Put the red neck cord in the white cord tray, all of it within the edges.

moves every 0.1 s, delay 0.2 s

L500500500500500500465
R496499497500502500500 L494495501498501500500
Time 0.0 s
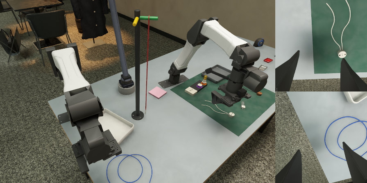C539 R463642339499600502589500546075 L594644408499600502588500547075

R490498493499504500500 L484487501495503499500
R482497487498507499500 L473476503491506498500
R474495483498510499500 L462467505488508497500
R468493482497512499500 L456463507485509497500
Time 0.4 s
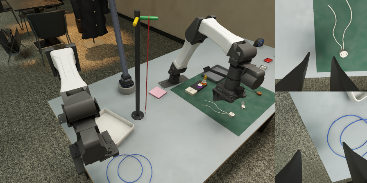C539 R460642337499600502590500543075 L590641409499600498590501544040

R466492483496512499500 L453462508484510497500
R466492485497512499500 L453463509485510497500
R464491485496512499500 L451464509484510497500
R463491486496512499500 L451465509484509497500
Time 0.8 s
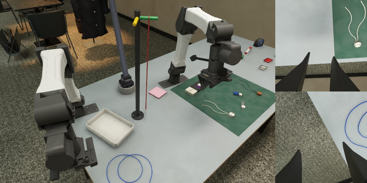C539 R448640331500600498596500527075 L573626410502597477595505531040

R462492488497512499500 L449464510483510497500
R461492490497512499500 L451464510483510498500
R460492492497512499500 L455464510482510498500
R459493495497513500500 L457463508481509499500
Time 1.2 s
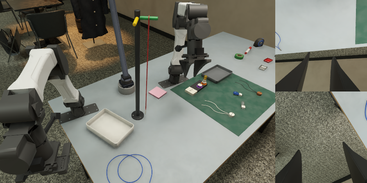C539 R433636325501600493599500510075 L553612413501590456599506515040

R460494497497512500500 L459464507481509499500
R460494499497512500500 L459465505481509499500
R460492499496512500500 L460466503482509500500
R465491500496511500500 L464469500483508500500
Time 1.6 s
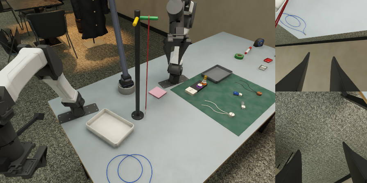C539 R417635323499599490600500493075 L535599416495576435600507500040

R473492501497508500500 L470473496485506500500
R483494502498505500500 L480480496490504500500
R492496501
L498496499498500500500
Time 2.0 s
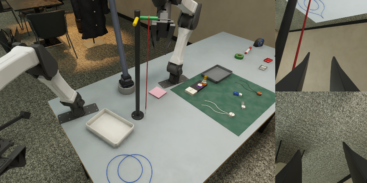C539 R405632323497599486598500479075 L522588416487561421599505488040

hold
hold
L495495497498501500500
L488489492495502501500
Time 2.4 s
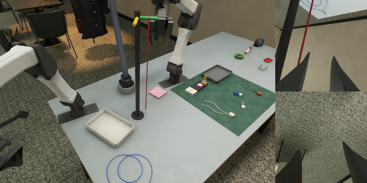C539 R403632323497599486597500478075 L521586415487559420599505487040

L482483487491503502500
L480480483489503502500
L482478479489503501500
L486477476489502501500
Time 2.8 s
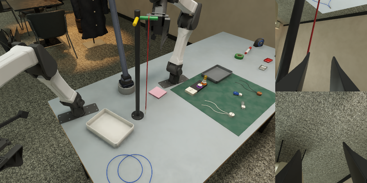C539 R403632323497599486597500478075 L516582412483552416599505484040

L491479478490502501500
L495481483491501501500
L498486489493501500500
L499492495
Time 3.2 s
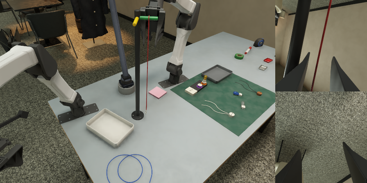C539 R403632323497599486597500478075 L511574404480540411598504480040

L500497498499500500500
hold
hold
hold
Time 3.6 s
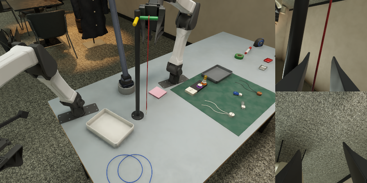C539 R403632323497599486597500478075 L510572402480537409598503479040

L501499499500500500460
hold
hold
hold
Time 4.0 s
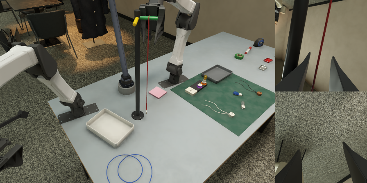C539 R403632323497599486597500478075 L511571402480536409598503479027

hold
hold
L501499499
L511490499499500500500
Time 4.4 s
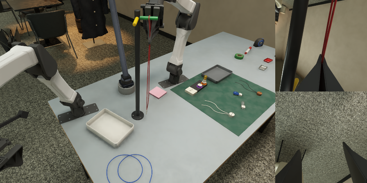C539 R403632323497599486597500478075 L511571402480536409598503479001

L522481499498501500500
L528477499498502500500
L528478502498502500500
L526482504498502500500
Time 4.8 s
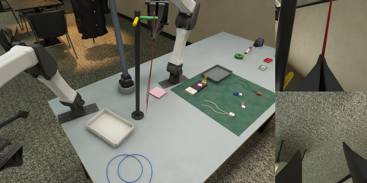C539 R403632323497599486597500478075 L516567401479535409598503479001

L524485506499502500500
L524489509499502500500
L523491512499502499500
L520493515500503499500
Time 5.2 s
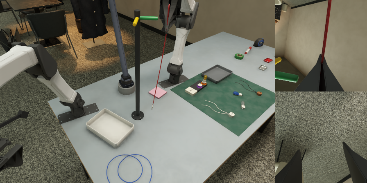C539 R403632323497599486597500478075 L526561402476534409597503476001

L515495518501504499500
L511497520501504499500
L508497522500504499500
L503497524500505499500
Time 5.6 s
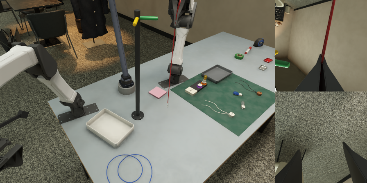C539 R403632323497599486597500478075 L533559408473535410596502472001

L496497525500506499500
L485499524501508500500
L471501523501511501500
L457501521501513502500
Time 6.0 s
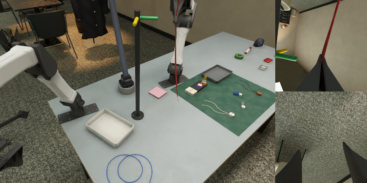C539 R403632323497599486597500478075 L533558417467536413594501465001

L448502520502514503500
L444501515501513503500
L443500509501511503500
L441500500500509503500
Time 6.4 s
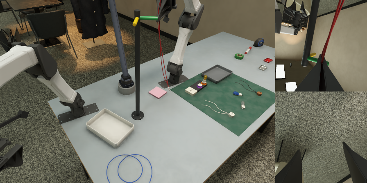C539 R403632323497599486597500478075 L512559426448536422584505446001

L440500491499508502500
L446500481498505502500
L451499472497503503500
L459500465496500502500
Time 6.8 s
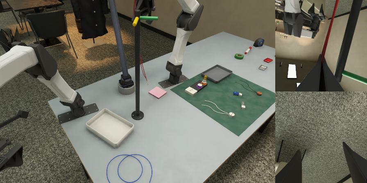C539 R403632323497599486597500478075 L492559424441535428579506439001

L464502462495498501500
L470503460495496501500
L477504461496494501500
L482503462496493501500
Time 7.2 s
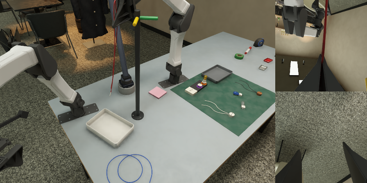C539 R403632323497599486597500478075 L475560409441529424580505440001

L485503465496494500500
L488503466496494501500
L491503466497494501500
L496504464497493501500
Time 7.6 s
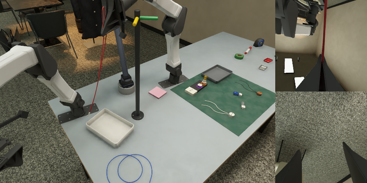C539 R403632323497599486597500478075 L470562396447526419584503446001

L499504463496493501500
L501504474
L501501488
hold
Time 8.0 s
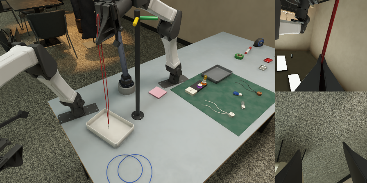C539 R403632323497599486597500478075 L468564383454522414588502453001

hold
hold
L500498498499500501500
hold
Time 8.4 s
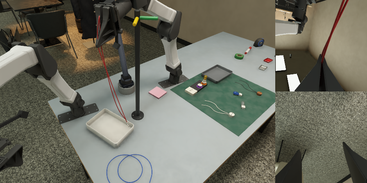C539 R403632323497599486597500478075 L468564382455522414589502454001

hold
L500498500
hold
hold
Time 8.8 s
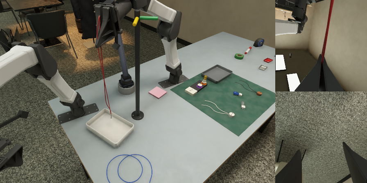C539 R403632323497599486597500478075 L468564381455521413589502454001

hold
hold
hold
hold
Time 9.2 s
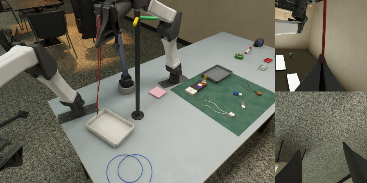C539 R403632323497599486597500478075 L468564381455521413589502454001

hold
hold
hold
hold
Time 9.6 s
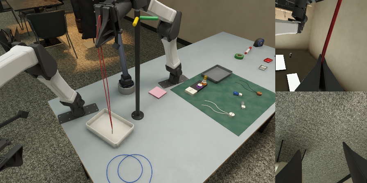C539 R403632323497599486597500478075 L468564381455521413589502454001

hold
hold
hold
hold
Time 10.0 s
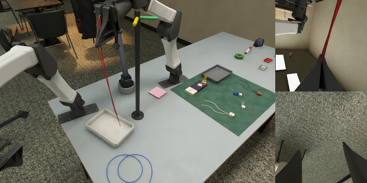C539 R403632323497599486597500478075 L468564381455521413589502454001

hold
hold
hold
hold
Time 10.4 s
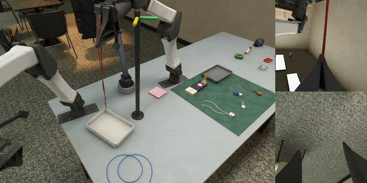C539 R403632323497599486597500478075 L468564381455521413589502454001

hold
hold
hold
hold
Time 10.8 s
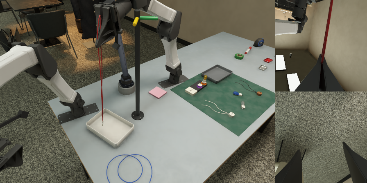C539 R403632323497599486597500478075 L468564381455521413589502454001

hold
hold
hold
hold
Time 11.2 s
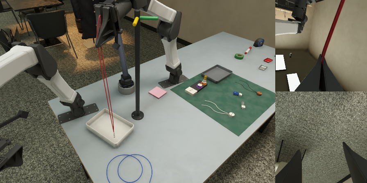C539 R403632323497599486597500478075 L468564381455521413589502454001

hold
hold
hold
hold
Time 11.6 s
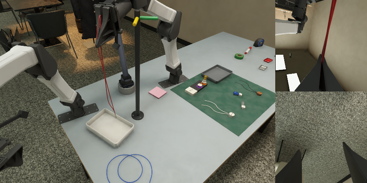C539 R403632323497599486597500478075 L468564381455521413589502454001

hold
hold
hold
hold
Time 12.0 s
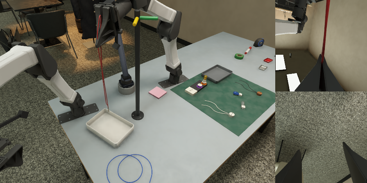C539 R403632323497599486597500478075 L468564381455521413589502454001

hold
hold
hold
hold
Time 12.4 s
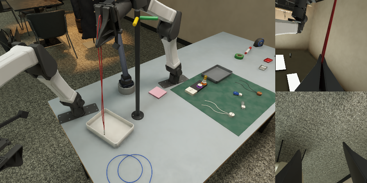C539 R403632323497599486597500478075 L468564381455521413589502454001

hold
hold
hold
hold
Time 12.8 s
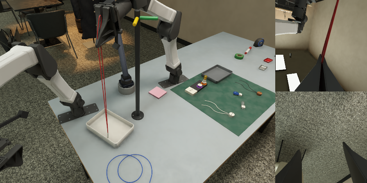C539 R403632323497599486597500478075 L468564381455521413589502454001

hold
hold
hold
hold
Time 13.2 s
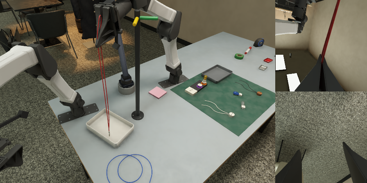C539 R403632323497599486597500478075 L468564381455521413589502454001

hold
hold
hold
hold
